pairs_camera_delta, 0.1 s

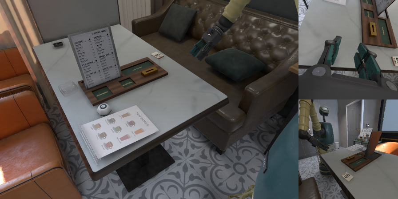R 268 -254 1111, -65 73 22, -42 -58 70, 46. Base. Camera 718, -2 -74 -67

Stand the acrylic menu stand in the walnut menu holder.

position x=-38 y=+22 z=-15 rotation rx=+13.9 ry=-6.8 rz=+2.8 | base forward=+0 left=+0 turn_left=+0.0
